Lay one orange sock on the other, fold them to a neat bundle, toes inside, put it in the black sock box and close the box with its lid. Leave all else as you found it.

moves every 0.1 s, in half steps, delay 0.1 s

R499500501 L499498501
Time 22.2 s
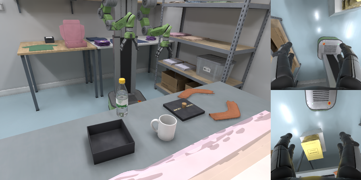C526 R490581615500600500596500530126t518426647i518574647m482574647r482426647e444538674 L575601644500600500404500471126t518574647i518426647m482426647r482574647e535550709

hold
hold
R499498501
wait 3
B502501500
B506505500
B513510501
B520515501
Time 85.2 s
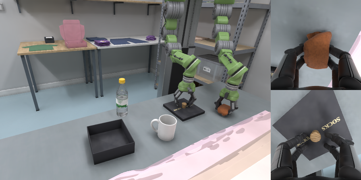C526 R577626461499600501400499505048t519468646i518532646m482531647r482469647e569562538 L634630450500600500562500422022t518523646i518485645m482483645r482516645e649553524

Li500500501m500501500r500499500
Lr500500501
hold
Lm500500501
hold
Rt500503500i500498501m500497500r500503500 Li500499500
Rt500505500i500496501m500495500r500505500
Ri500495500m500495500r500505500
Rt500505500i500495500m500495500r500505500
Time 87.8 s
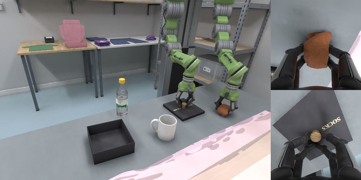C526 R577626461499600501400499505018t519483646i518517646m482505646r482493646e569562538 L634630450500600500562500422021t518522646i518485646m482483647r482516647e649553524

Rt500525487r500533477
Rm500467477
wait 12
R502480504 L502478504
R502458504 L503456506
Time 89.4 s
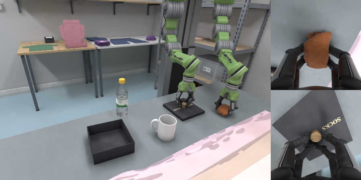C526 R577626461499600501400499505015t519485645i518516646m482504645r482495645e569562538 L634630450500600500562500422021t518522646i518485646m482483647r482516647e649553524

R505436510 L509434517
R510426522 L517422532
R519424544 L528418550
R529434564 L539422565
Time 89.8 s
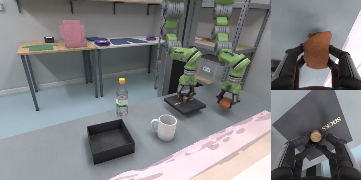C526 R577614463500600500400500505015t519485645i518516646m482504645r482495645e569558540 L636618453500600500562500422021t518522646i518485646m482483647r482515647e650556529

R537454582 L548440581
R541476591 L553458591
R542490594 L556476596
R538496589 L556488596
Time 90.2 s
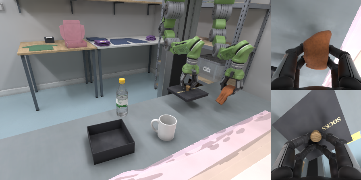C526 R584604478499600499400499505015t519485645i518516646m482504645r482495645e568555553 L645605468500600499562499422021t518522646i518485646m482484647r482515647e655562543

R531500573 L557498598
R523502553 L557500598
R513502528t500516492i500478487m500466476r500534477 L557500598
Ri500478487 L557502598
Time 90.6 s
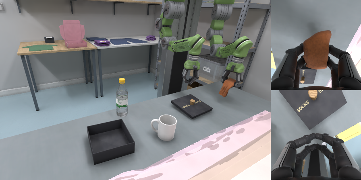C526 R591604493499600500400499505000t519494642i518504641m482504645r482495645e565556565 L657603489500600499562499422021t518522646i518485646m482484647r482515647e660566562

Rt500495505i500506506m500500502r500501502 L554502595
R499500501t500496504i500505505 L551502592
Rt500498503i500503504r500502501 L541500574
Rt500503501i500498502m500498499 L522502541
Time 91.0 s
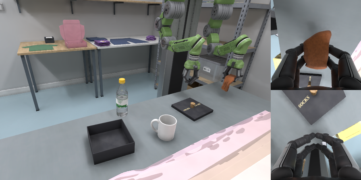C526 R591604494499600500400499505000t519491646i518507645m482506647r482493647e565556565 L668603508500600499562500422021t518522646i518485646m482484647r482515647e662567581

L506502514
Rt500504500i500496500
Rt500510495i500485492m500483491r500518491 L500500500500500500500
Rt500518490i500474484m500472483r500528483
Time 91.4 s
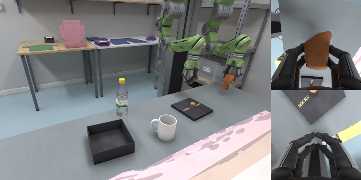C526 R591604494499600501400499505000t519493647i518507647m482507648r482493648e565556565 L671604513500600500562500422021t518522646i518485646m482484647r482515647e662567585

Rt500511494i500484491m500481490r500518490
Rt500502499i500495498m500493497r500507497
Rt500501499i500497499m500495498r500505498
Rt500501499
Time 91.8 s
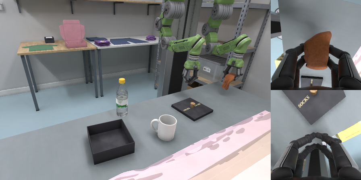C526 R591604494499600501400499505000t519494646i518505646m482506647r482495647e565556565 L671604513500600500562500422021t518522646i518485646m482484647r482515647e662567585

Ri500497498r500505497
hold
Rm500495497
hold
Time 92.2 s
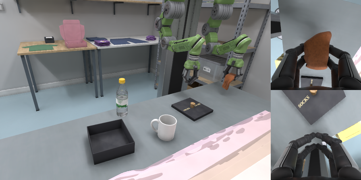C526 R591604494499600501400499505000t519493646i518506646m482506647r482494647e565556565 L671604513500600500562500422021t518522646i518485646m482484647r482515647e662567585

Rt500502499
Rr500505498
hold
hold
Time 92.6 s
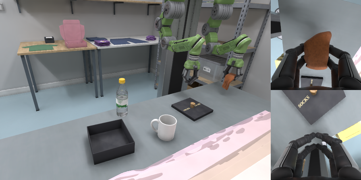C526 R591604494499600501400499505000t519493646i518506646m482506646r482494646e565556565 L671604513500600500562500422021t518522646i518485646m482484647r482515647e662567585

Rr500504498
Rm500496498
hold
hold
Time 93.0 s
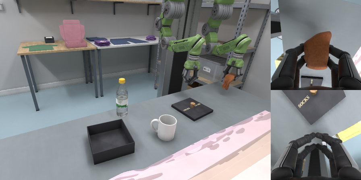C526 R591604494499600501400499505000t519493646i518506646m482506646r482494646e565556565 L671604513500600500562500422021t518522646i518485646m482484647r482515647e662567585

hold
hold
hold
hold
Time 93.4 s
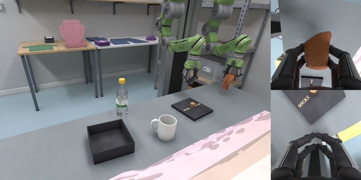C526 R591604494499600501400499505000t519493646i518506646m482506646r482494646e565556565 L671604513500600500562500422021t518522646i518485646m482484647r482515647e662567585

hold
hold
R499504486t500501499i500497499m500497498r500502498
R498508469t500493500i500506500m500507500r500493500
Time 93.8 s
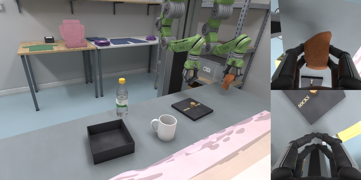C526 R591604494499600501400499505000t519493646i518506646m482506646r482494646e565556565 L671604513500600500562500422021t518522646i518485646m482484647r482515647e662567585

R497514449t500481501i500520501m500521501r500479501
R498520434t500476501i500526501m500528501r500472501
R497524419499500499500r500478500
R497524417m500512500
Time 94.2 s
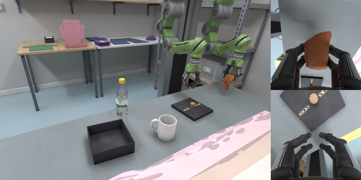C526 R591607484499600501400499505029t519476647i518521647m482523647r482477647e568557556 L671604513500600500562500422021t518522646i518485646m482484647r482515647e662567585

R496522418m500504500r500496500
R498520425m500500499r500499500
R498516442m500499500r500501500
R498512460
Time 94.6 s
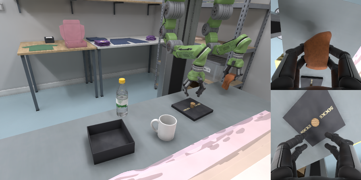C526 R590612467500600502400500505049t519468647i518532647m482534647r482466647e572558540 L671604513500600500562500422021t518522646i518485646m482484647r482515647e662567585

R499506480
R500500494m500499500r500501500
hold
Rm500499500r500501500
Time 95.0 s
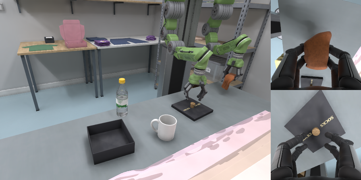C526 R590614461500600501400500505049t519468647i518532647m482533647r482467647e572558536 L671604513500600500562500422021t518522646i518485646m482484647r482515647e662567586

R499502501r500501500
R499516501
R500530500
R500536500i500499500
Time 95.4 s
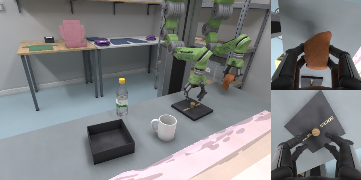C526 R590615461500600500400500505049t519468647i518532647m482532647r482467647e572559536 L671604513500600500562500422021t518522646i518485646m482484647r482515647e662567585

R499536501
R500534503
R500530503
R500518503
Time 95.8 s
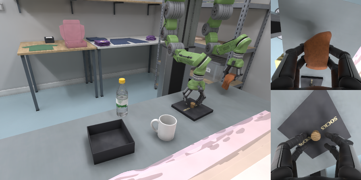C526 R590622461500600501400500505048t519468647i518532647m482532647r482468647e572561536 L671604513500600500562500422021t518522646i518485646m482484647r482515647e662567585

hold
hold
Rt500503500i500496500m500497500r500503500
Rt500505500i500494500m500495500r500505500
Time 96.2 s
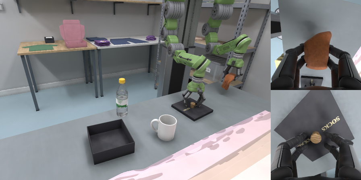C526 R590626461500600501400500505048t519468647i518532647m482532647r482468647e572562536 L671604513500600500562500422021t518522646i518485646m482484647r482515647e662567585

Rt500505500m500495500r500505500
Rt500506500i500494500m500495500r500505500
Rt500506500i500494500m500495500r500505500
Rt500505500i500494500m500495500r500505500
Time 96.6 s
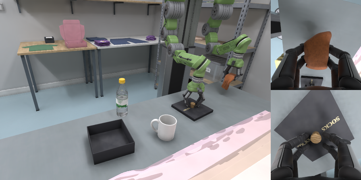C526 R590626461500600500400500505035t519474647i518525647m482526647r482473647e572562536 L671604513500600500562500422021t518522646i518485646m482484647r482515647e662567585

Rt500506500i500494500m500495500r500505500
Rt500505500i500494500m500495500r500505500
Rt500505500i500494500m500495500r500505500
Rt500505500i500494500m500495500r500505500
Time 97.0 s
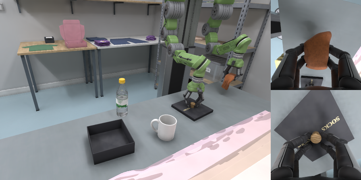C526 R590626461500600500400500505021t519481647i518518647m482521647r482479647e572562536 L671604513500600500562500422021t518522646i518485646m482484647r482515647e662567585

Rt500503500i500499499m500495500r500505500
Rt500500499i500499499m500495500r500505500
Rt500500499m500495500r500505500
Rm500495500r500505500
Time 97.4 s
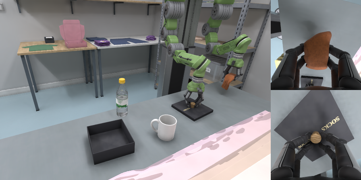C526 R590626461500600500400500505019t519482647i518518647m482515647r482485647e572562536 L671604513500600500562500422021t518522646i518485646m482484647r482515647e662567585

Rm500495500r500505500
Rm500495500r500505500
Rm500495500r500505500
Rm500494500r500505500
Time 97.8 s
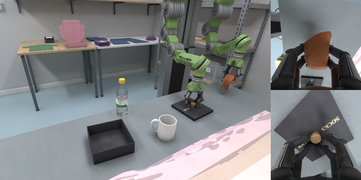C526 R590626461500600500400500505020t519482647i518518647m482509647r482490647e572562536 L671604513500600500562500422021t518522646i518485646m482484647r482515647e662567585

Rt500504498i500493497m500494497r500506497
Rt500513495i500481492m500484491r500516491
Ri500481492m500484491r500516491
hold
